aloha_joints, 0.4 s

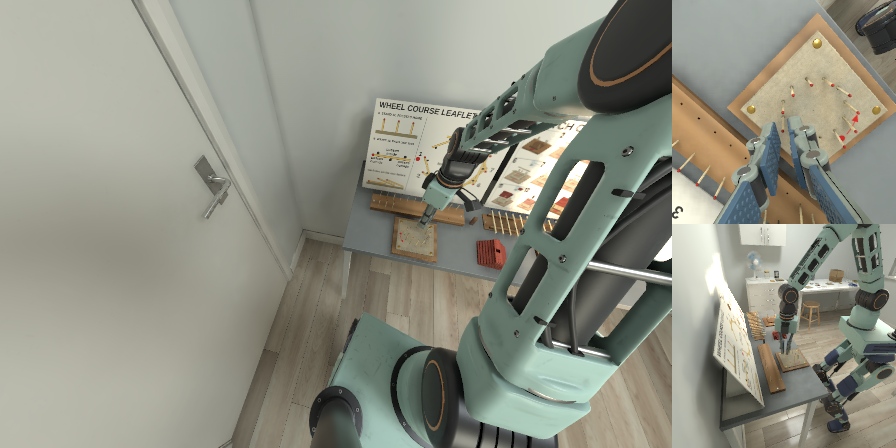R joints -15 28 -1 115 0 38 -61, 454 108 67, 0 -1 -100, -97 25 0, 12. Torso joints 325. Camera -18 168 648, 48 26 -84, 47 -88 0
[-0.261, 0.480, -0.009, 2.006, -0.005, 0.655, -1.062, 0.09, 0.325]

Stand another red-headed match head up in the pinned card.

[-0.277, 0.456, -0.014, 1.988, -0.003, 0.697, -1.027, 0.09, 0.325]
